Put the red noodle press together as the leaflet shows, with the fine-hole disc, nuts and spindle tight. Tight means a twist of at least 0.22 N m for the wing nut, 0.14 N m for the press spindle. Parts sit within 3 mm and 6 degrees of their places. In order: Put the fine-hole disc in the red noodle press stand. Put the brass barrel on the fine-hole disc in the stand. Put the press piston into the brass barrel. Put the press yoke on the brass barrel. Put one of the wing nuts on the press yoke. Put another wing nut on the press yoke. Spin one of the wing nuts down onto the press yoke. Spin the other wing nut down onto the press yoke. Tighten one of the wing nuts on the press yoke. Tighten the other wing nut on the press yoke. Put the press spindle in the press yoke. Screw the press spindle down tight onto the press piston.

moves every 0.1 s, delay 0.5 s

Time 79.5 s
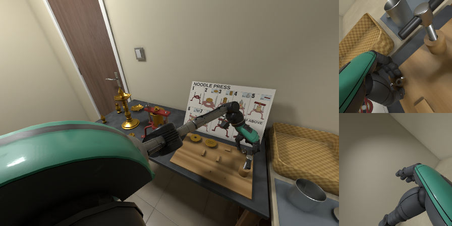C533 R635535191513488598596479485096t515488623i521606624m504606625r487607622l472604602e549608167 L579623349500600500424500565028t515474624i524432625m506430625r490460565l479461559e491575327 E552529

Lt500496500i500505500m500505500
Li500505500m500505500
Lt500496500i500505500m500505500
Lt500496500i500505500m500505500
Lt500496500i500505500m500505500
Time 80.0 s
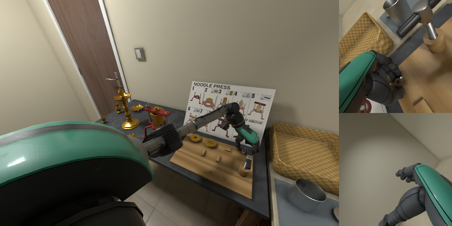C533 R635535191513488598596479485096t515488623i521606624m504606625r487607622l472604602e549608167 L579623349500600500424500565022t515472624i524435625m506435625r490460566l478461560e491575327 E552529

Lt500498499i500502499m500501499
Lt500492498i499503499m500503498r500500499l500500499
Lt501486496i499505498m499505497r500500497l501500497
Lt501485495i498506497m499506497
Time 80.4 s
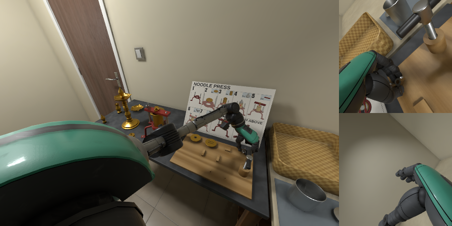C533 R635535191513488598596479485096t515488623i521606624m504606625r487607622l472604602e549608167 L579623349500600500424500565013t515468624i524441626m506441626r490460566l478461560e491575327 E552529

Lt501485495i498508497m499508497r500500497l501499497
Lr500500497l501500498
Lt502487496r500500497l500500498
Lr500500497l500500498
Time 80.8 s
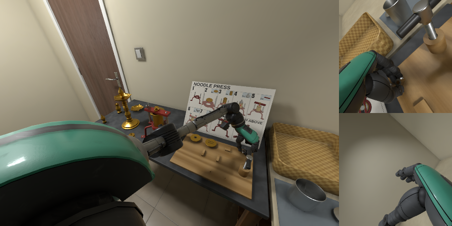C533 R635535191513488598596479485096t515488623i521606624m504606625r487607622l472604602e549608167 L579623349500600500424500565011t515468624i524442626m506442625r490460566l478461560e491575327 E552529

hold
L500499500r500499497l500499498
L500492500
L498484501500499500500
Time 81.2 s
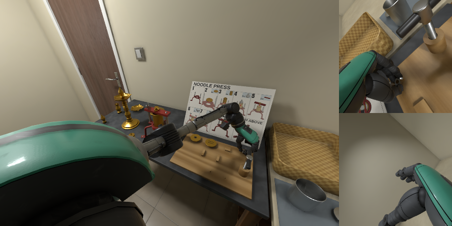C533 R635535191513488598596479485096t515488623i521606624m504606625r487607622l472604602e549608167 L579623349500600500424500565008t515466624i523443625m505443625r490460562l479460556e491575327 E552529

L492475503500496500500r500499498l500499498
L483470505500492500500
L471469509500487500500
L462470513499483500500r499498499
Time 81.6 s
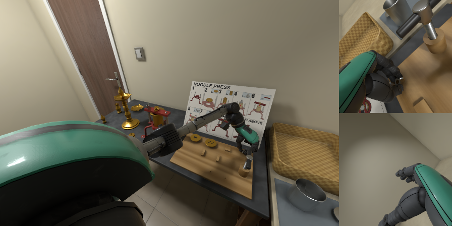C533 R635535191513488598596479485096t515488623i521606624m504606625r487607622l472604602e549608167 L579623349500600500424500565008t515466624i523443625m505443625r490460559l479460554e491575327 E552529

L457473515499479500500e447497512
L457475515499477500500
L458478514499477501500
L460479514499477501500
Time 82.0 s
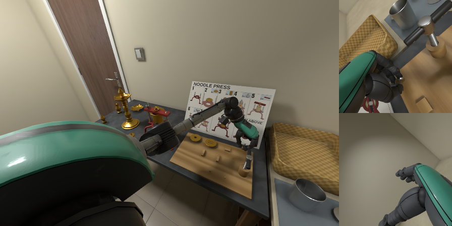C533 R635535191513488598597479485096t515488623i521606624m504606625r487607622l472604602e549608167 L576615350500600500421500561008t515466624i523443625m505443625r490459556l478459551e486575330 E552529

L461480513499476501500
L462481513499476500500
L463481512500476500500
L464481512500476501500
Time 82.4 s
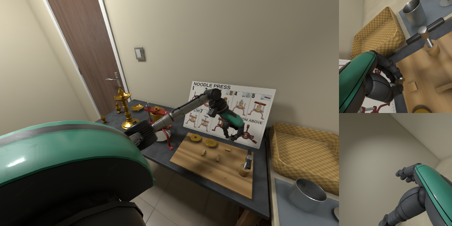C533 R635534191513488598597479485096t515488623i521606624m504606625r487607622l472604602e549608167 L558602356501600500406500533008t515466624i523443625m505443625r490457556l478458551e460573334 E552529

L464481512499476501500
L464482513499476500500
L469484510500480500500e468464491
L475486507500484501500
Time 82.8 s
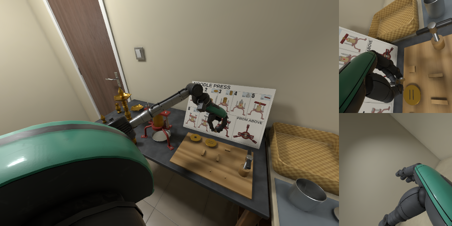C533 R635534191513488598596479485096t515488623i521606624m504606625r487607622l472604602e549608167 L543594361501600500400501501008t515466624i523443625m505443625r490457556l478458551e441566334 E552529

L477488507499485501500
L472486511499482501500
L464483513500479501500
L458480514500477501500
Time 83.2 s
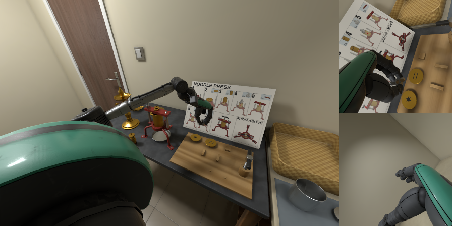C533 R635534191513488598596479485096t515488623i521606624m504606625r487607622l472604602e549608167 L530587366501600500404500471008t515466624i523443625m505443625r490457556l478458551e428553332 E552529

L455479515500476501500
L456480515499478501500
L457482515499481501500
L463487513499485501500
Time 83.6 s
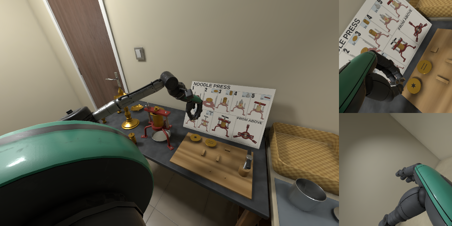C533 R635534191513488598597479485096t515488623i521606624m504606625r487607622l472604602e549608167 L520581369501600500413501450008t515466624i523443625m505443625r490457556l478458551e423556328 E552529

L469494510499489501500
L479502507499493501500
L487508504500496501500
L494508502500498501500
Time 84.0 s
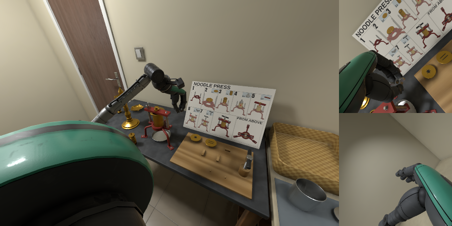C533 R635534191513488598596479485096t515488623i521606624m504606625r487607622l472604602e550608167 L503573375501600500433501426008t515466624i523443625m505443625r490457556l478458551e421565323 E552529

L498505500500499501500
hold
hold
hold
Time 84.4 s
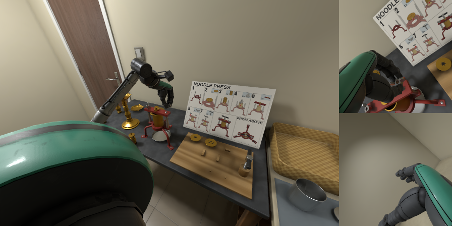C533 R635534191513488598596479485096t515488623i521606624m504606625r487607622l472604602e549608167 L491570379501600500446500416008t515466624i523443625m505443625r490457556l478458551e420569320 E552529

L499503500501500500500
L498506500503500499500
L498509499t500487496i499508497
L498508499502500499500
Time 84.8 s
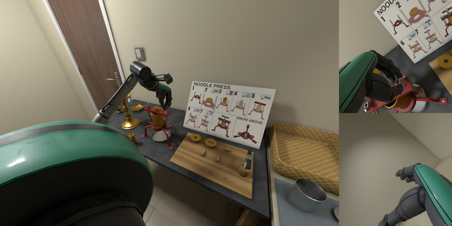C533 R635534191513488598596479485096t515488623i521606624m504606625r487607622l472604602e549608167 L489572380500600500448500414008t515466624i523443625m505443625r490457556l478458551e419571318 E552529

L499508499
L500506500
L500504500
L500502500500502500500
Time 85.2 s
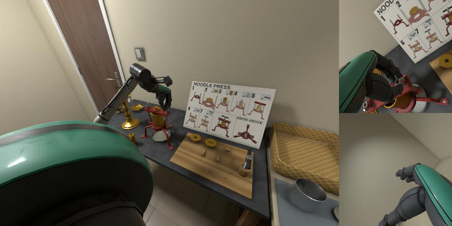C533 R635534191513488598596479485096t515488623i521606624m504606625r487607622l472604602e549608167 L489573380501600502448502414008t515466624i523443625m505443625r490457556l478458551e419572317 E552529

L499502500500510500500
L499502500500521500500
L499502500499535500500
L499502501499547500500
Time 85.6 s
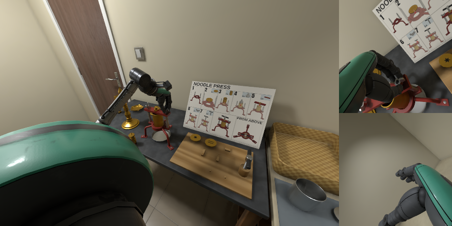C533 R635534191513488598596479485096t515488623i521606624m504606625r487607622l472604602e549608167 L489576380501600504448504414008t514466624i524443625m505443625r490457556l478458551e419575315 E552529

L500502501500554500500t502487496i498509497
L500502501500556499500
L500501501500551499500e505472522
L500501501500542499500
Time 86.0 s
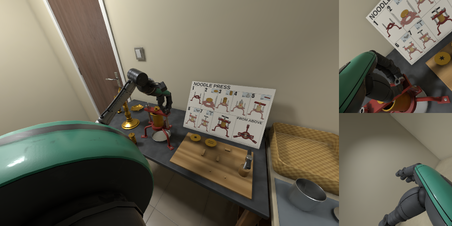C533 R635534191513488598596479485096t515488623i521606624m504606625r487607622l472604602e549608167 L489576380502600504433504426008t514466624i524443625m505443625r490457556l478458551e419575314 E552529

L499501500500526500500
L499501500
hold
hold
